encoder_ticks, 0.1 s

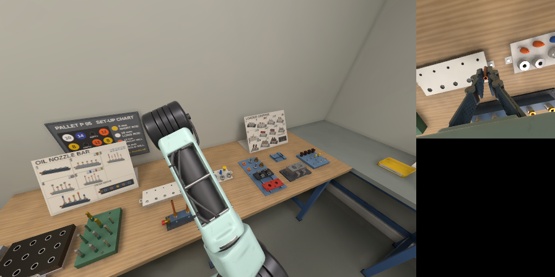R joints -20 46 -23 90 22 48 -12, 583 38 100, 1 0 -100, 0 -100 0, 10. Torso joints 404. Base. Camera 3 102 739, 77 -31 -55, -37 -93 0
1826,2571,1789,3067,2298,2598,1915,10,404,0,0,2048

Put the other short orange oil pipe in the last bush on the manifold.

1838,2505,1767,3167,2299,2574,1858,0,404,0,0,2048
